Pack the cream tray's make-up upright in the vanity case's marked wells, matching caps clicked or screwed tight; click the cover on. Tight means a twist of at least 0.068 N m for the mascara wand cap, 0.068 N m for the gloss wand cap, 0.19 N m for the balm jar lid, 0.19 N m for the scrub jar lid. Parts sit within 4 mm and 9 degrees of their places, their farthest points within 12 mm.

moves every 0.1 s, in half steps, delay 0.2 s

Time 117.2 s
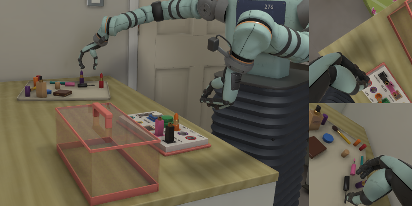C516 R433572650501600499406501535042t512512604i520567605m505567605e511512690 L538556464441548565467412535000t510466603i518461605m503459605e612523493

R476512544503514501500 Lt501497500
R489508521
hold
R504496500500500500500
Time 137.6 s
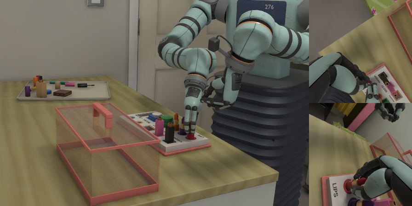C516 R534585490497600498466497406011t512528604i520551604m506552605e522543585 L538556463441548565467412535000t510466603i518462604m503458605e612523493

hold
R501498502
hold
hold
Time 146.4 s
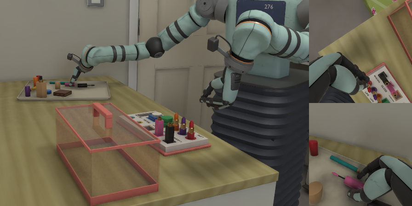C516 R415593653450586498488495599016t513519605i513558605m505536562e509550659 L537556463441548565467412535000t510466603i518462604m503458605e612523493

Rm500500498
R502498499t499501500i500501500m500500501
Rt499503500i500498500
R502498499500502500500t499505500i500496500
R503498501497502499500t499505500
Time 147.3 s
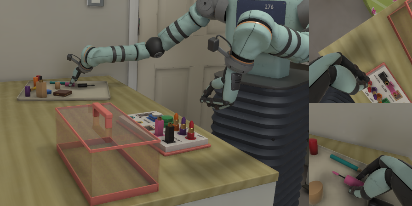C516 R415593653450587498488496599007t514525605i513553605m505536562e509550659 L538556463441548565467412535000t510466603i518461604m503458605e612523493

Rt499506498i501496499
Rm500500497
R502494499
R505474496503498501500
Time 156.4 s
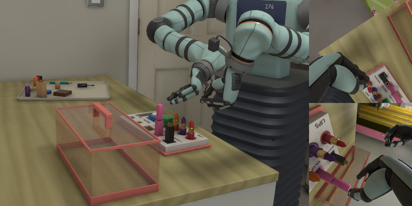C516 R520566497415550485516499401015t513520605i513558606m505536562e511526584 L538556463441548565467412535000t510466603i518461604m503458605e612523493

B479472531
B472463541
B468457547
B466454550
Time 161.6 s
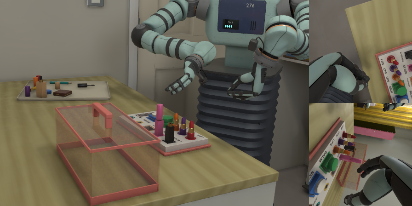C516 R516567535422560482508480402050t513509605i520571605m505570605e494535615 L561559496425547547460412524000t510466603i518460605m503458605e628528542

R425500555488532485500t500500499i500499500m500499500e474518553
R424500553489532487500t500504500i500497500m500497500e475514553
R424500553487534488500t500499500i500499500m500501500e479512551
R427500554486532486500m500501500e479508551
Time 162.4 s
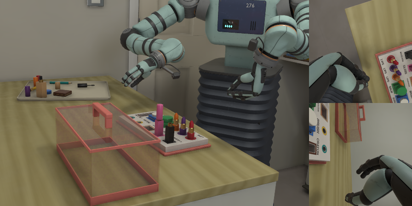C516 R482569558435576504456466417045t513510605i520568605m505568605e482540640 L560559496425547547460412524000t510465604i518460605m503458605e628527542

R425500555486532486500e484492547
R425500555486532486500e487492544
R425498555488532485500e487490544
R425498555489532487500e488486541
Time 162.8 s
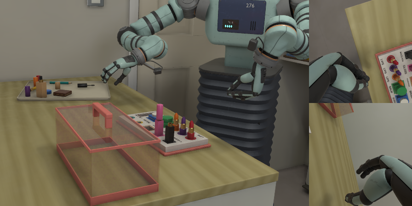C516 R465570570446584511434465434046t513510605i520568605m505568605e478538652 L560559496425547547460412524000t511465604i518460605m503458605e628528542

R427500554489532487500e489484539 Lt501498499
R425500555486532486500e490482536
R425498555486532486500e490480534
R426498557488532485500
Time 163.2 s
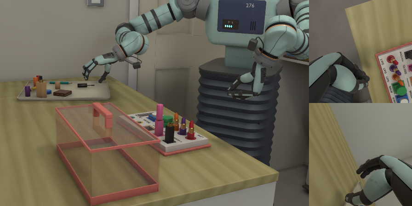C516 R448571582459590514416469456046t513510605i520568605m505568605e475534661 L560559496425547547460412524000t510465604i518460605m503458605e628528542

R428500556488532485500
R425498555489532487500
R425498555489532487500
R426500557486530486500e494480513
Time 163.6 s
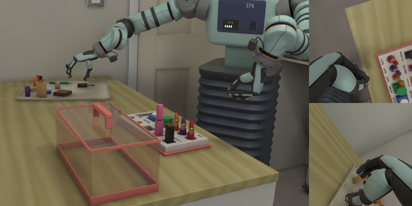C516 R431572594473595513405476481046t513510605i520568605m505568605e474530668 L560559496425547546460412524000t510465603i518460605m503458605e628528542

R428498556486530486500e493480509
R428498556488532485500e496486500
R428500556489532487500 Li499501499
R429498554487530488500
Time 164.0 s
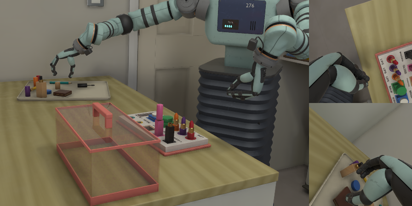C516 R414573606488599508401488506046t513510605i520568605m505568605e472526671 L560559496425547546460412524000t510465603i518460605m503458605e628528542

R432500552489528487500
R448506542492522490500 Li500499500
R466510528494516496500
R484506515497508499500
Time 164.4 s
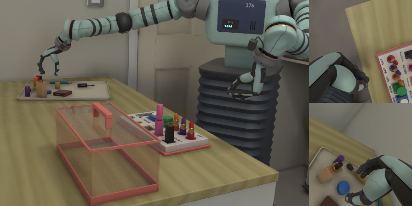C516 R400574617499600501404499528046t513510605i520568605m505568605e472525667 L560559496425547546460412524000t510466604i517462604m503458605e628527542

Li501499500
hold
hold
Li500498500
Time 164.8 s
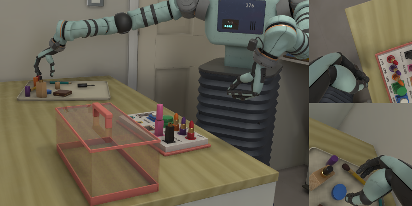C516 R397575618500600500405500531046t513510605i520568605m505568605e472525666 L560559496425547546460412524000t510466604i518462604m503458605e628527542

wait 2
R504494500
hold
R504494500 Lt501498499i501498500
hold
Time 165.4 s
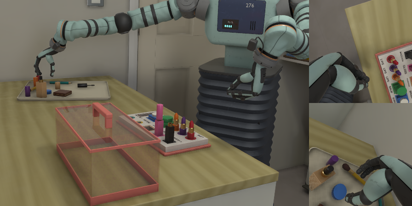C516 R397575618500600500405500531046t513510605i520568605m505568605e472525666 L560559496425547546460412524000t510466603i518461604m503458605e628527542

hold
R503512503
R503530503
R505542502
R505550502
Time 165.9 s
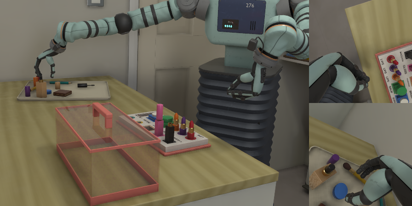C516 R398579618500600500405500531046t513510605i520568605m505568605e472527665 L560559496425547546460412524000t510466603i518462604m503458605e628527542

R505552502
R503546503
R503530503
R504516500
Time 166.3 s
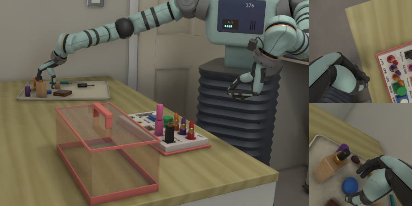C516 R398591619500600500405500531046t513510605i520568605m505568605e474532663 L560559496425547546460412524000t510466603i518462604m503458605e628527542

R503506501
hold
hold
hold
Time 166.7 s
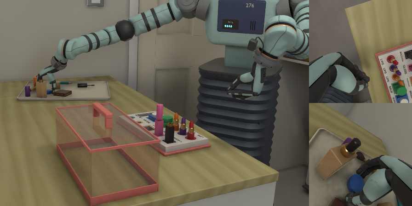C516 R398593619500600500405500531045t513510605i520568605m505568605e475533661 L560559496425547546460412524000t510466603i518462604m503458605e628527542

R504496500498504501500t500505500i500495500m500495500
hold
R503496501500500500500i500495500m500495500
R503496501500498500500t500505500i500495500m500496500
R503496501500498500500t500502500i500499500m500499500
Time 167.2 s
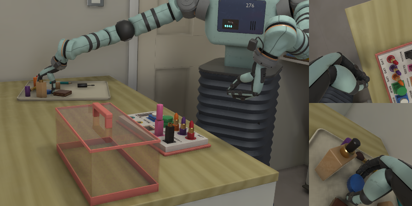C516 R398593619500600499405500532038t513513605i520564605m505564605e475533661 L560559496425547546460412524000t510466603i518461604m503458605e628527542

Rt500506499i500498499m500498499
Rt500509498i499497499m500497499
hold
R504492500i499495500m500495499
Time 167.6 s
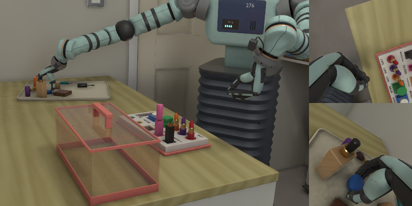C516 R398593619500600500405500531034t513516605i520562605m505562605e475533661 L560559496425547546460412524000t510466603i518461604m503458605e628527542

R506468500
R510442498500498500500 Li500499500
R525426486500490500500i500496499
R543422468500480500500e492470533
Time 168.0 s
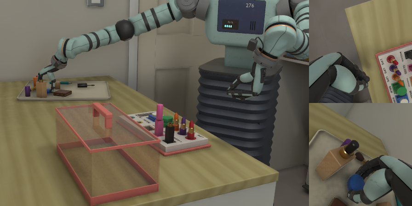C516 R398589618500600500405500531033t512516604i520561605m505562605e474531664 L560559496425547547460412524000t510466603i518461604m503458605e628527542

R565444451500472500500e494478528
R581472438500466500500
R586490434499462498500
R585496432499462498500
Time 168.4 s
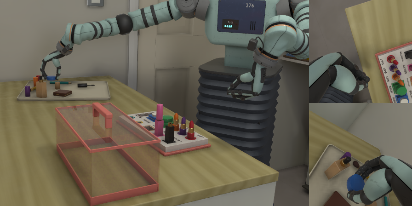C516 R409577610499600500401499515032t512516604i520561605m505561605e473527671 L560559496425547547460412524000t510466603i518462604m503458605e628528542

R585498432499462498500
R588500433499460498500
R588500433499460498500
R587498432500462500500
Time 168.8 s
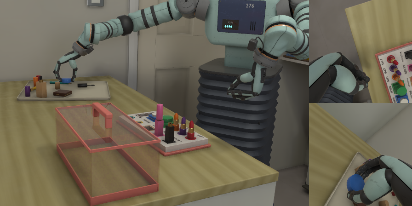C516 R428576596500600500401500486032t512516604i520561605m505561605e473529671 L560559496425547547460412524000t510466603i518462604m503458605e628528542

R587500432500462500500
R585500432499462498500
R586498434499462498500
R586498434497462499500 Li500498500
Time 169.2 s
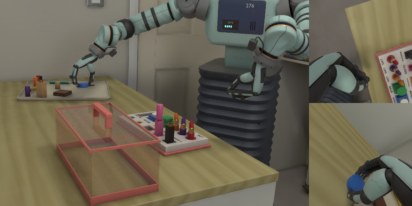C516 R447577581499600500409500458032t512516604i520561605m505561605e475534665 L560559496425547546460412524000t510466603i518462604m503458605e628528542

R584498435497462499500
R584498435500462500500
R584500435500462500500
R586500434499462498500e514510443
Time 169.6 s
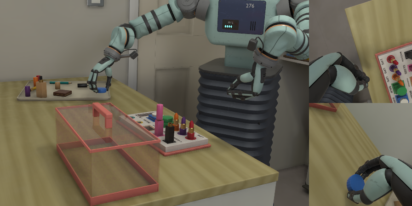C516 R465578566500600500426500433032t512516604i520561605m505561605e477538655 L560559496425547546460412524000t510466603i518462604m503458605e628528542

R586498434499462498500
R584498435498462501500
R582498436498464501500
R584498435499462498500
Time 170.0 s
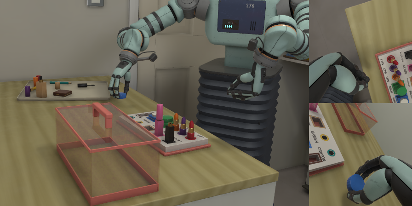C516 R484578551500600500448500415032t512516604i520561605m505561605e481540643 L560559496425547546460412524000t510466603i518462604m503458605e628528542

R584498435499462498500
R579500439500466500500
R562506454498472501500 Li501498500
R543510468498480501500
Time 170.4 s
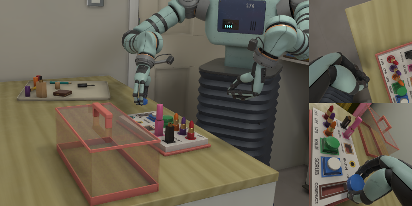C516 R502579537500600500474500403032t512516604i520561605m505561605e488541629 L560559496425547546460412524000t510466603i518462604m503458605e628528542

R522506485t502508499
R506500498499498498500
hold
hold
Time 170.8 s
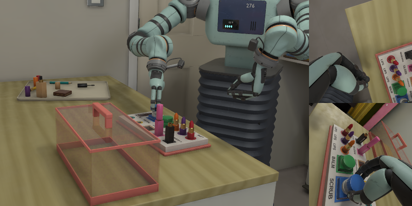C516 R510581531499600500486500401032t513516604i520561605m505561605e491542625 L561559496425547547460412524000t510466603i518462604m503458605e628528542

hold
hold
hold
R500498504t499508499m500497499
hold
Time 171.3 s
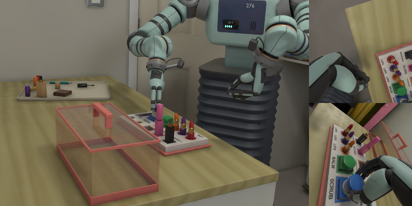C516 R510581531500600500486500401032t514516604i520561605m505561605e491542625 L560559496425547547460412524000t510466603i518462604m503458605e628528542

hold
hold
R502502499
R504508499499500503500
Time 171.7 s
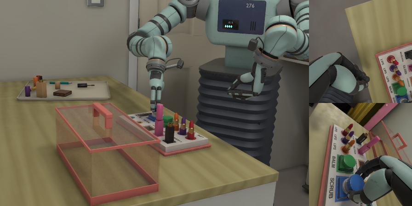C516 R510581531500600500486500401032t512516604i520561605m505562605e491542625 L560559496425547547460412524000t510466603i518462604m503458605e628528542

R503512501
R503512501
R501508502
R501504502
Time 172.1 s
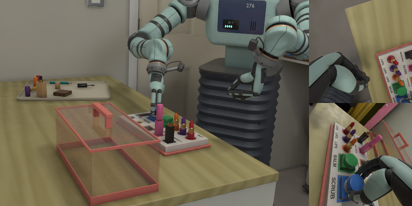C516 R510584530499600499486499401032t512516604i520561605m505562605e492543625 L560559496425547547460412524000t510466603i518462604m503458605e628528542

R501504502
hold
hold
R501502504500542500500t502510499i499495500m500494499 L499500503493504503500
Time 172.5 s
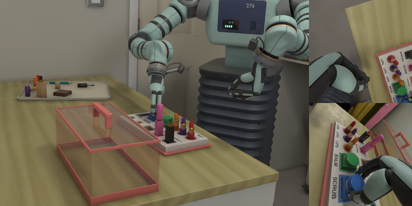C516 R510585530499600499486499401032t512517604i520561605m505562605e492543625 L561559496425547546460412524000t510466603i518462604m503458605e628528542

R501502504500584500500t503518496i499491498m500490497 L494502502485510506500
R501502502500598500500t504525493i499487497m499487496 L492502501480514508500
R500500500498600501500t504524493i499489497m499488496 L491504499474518510500
R501496502499602503500t503521495i499491498m500491497 L489506498470518512500
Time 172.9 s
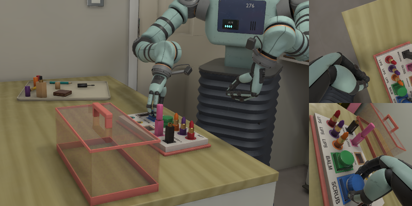C516 R510585531500600500441500419031t512517604i520560605m505560605e501548621 L559560496426549547465413535000t510466603i519462604m503458605e629530543

R501496502499602503500t503519496i498493499m500493498e596504439 L489506500470518512500
R501496502499600503500t502516496m500494498 L489506500470518512500
R501496502501600502500t502513498i499495499m500495499 L487506501470518512500
R501496504500600500500t502509498i500496499m500497499e577438423 L487506501472520511500i500499500
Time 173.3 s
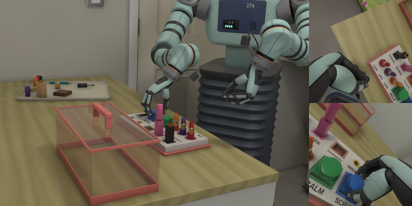C516 R510585530500600500402500483031t513517604i520560605m505560605e521550609 L557562495429553545479422558000t510466603i519461604m503458605e632536545

R504498505501592502500t502508499i500497499e547410423 L487506501472520511500
R504496505501558502500t501507499i499497499m500497499 L487506501470518512500t501497499
Rt502509499i499496499m500495499 L487506501470518512500
Rt502514497i499493499m500493498 L488504503470518512500
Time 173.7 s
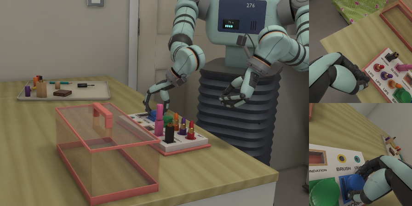C516 R510585531500600500410500543032t513516604i520561605m505561605e532537595 L554564494431558543495436577000t510466603i518462604m503458605e634540547

Rt502517496i499491498m500491498 L488504503473518513500
L490504502478514511500
Rt502517496i499490498 L494502502483510507500
Rt502516496i499491498 L497500503491506504500
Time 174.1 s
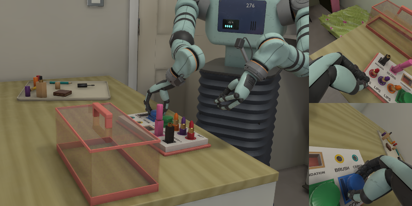C516 R510585531500600500410500544031t513517604i520561605m505561605e533536595 L551566494432561540510453588000t510466603i518462604m503458605e636545549

Rt502515497 L499498503
Rt501514497i499492499m500492498
hold
R501496504500502500500t501510498i499494499m500494498 Li500498500
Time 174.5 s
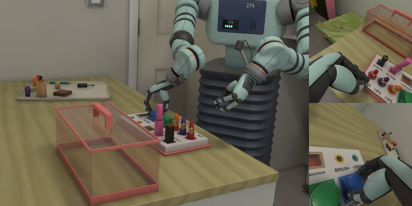C516 R510585531500600500410500544031t513517604i520561605m505561605e533536595 L551567494432561540513457589000t510466603i518462604m503458605e636545550

Rt500503500i500498500m500498500 L497498503493504503500
R501496504500504500500t500499500i500501500m500501500 L494500502485510506500
R501496504500502500500t500499500i500501500m500501500 L492504501480514508500
R500496504498490501500t501498500i500502500m500502500 L491506499474516510500
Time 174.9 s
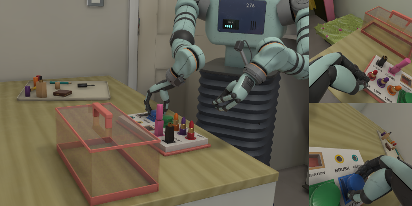C516 R510585531500600500411499546033t512516605i521562606m505562605e533535594 L550567494432562539517462591000t510466603i518462604m503458605e636546550

R497496503498456501500t501498500i500502500m500502500e465550537 L489506500472518511500
R497496503499420498500t500495500i500505500m500505500e431562559 L487504501472518511500
R500498504499404498500t500494500i500506500m500506500 L487504501470518512500
R502500506500400500500t500496500m501504500 L488506503470518512500
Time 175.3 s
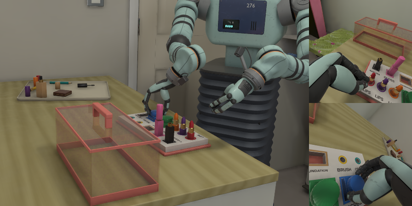C516 R510585530500600499401500515039t513513605i521565606m505565605e525544602 L548569493432564535532483593000t510466603i518462604m503458605e637549552

R501498504502400499500 L488506503472518511500t501498499
R501496502502400499500 L487508501472518511500
R500496500500400500500i499500500 L487510501470518512500i501498500
R498496501499402498500 L490518502472518511500
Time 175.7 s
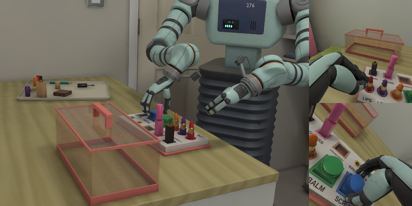C516 R510585531499600500418500443047t513510605i521569606m505569605e506548615 L545571493431566530545507589000t510466603i518462604m503458605e636550554

R498496501499402498500 L494546502480514508500t501498500
R498494501499408498500 L496570501487508505500
R497492499499444498500e468472511 L499560503
R497492497497480499500e487484501 L501538502
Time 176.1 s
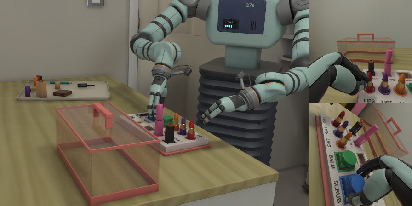C516 R511586531499600501478500402047t513509605i520569606m505569605e492541624 L543581492430566527553523582000t510467603i518462604m503459605e631551556

L503524501497500499500
L503514503
hold
R500498500
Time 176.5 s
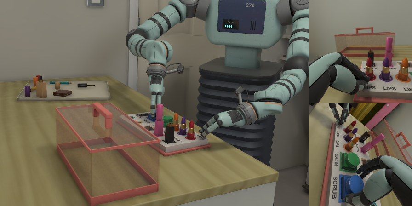C516 R510585530499600500487499401047t513509605i520569606m505569605e490539624 L542587492430566526553525581000t510467603i518462604m503459605e628550557

Lt501497499
hold
hold
L504508505
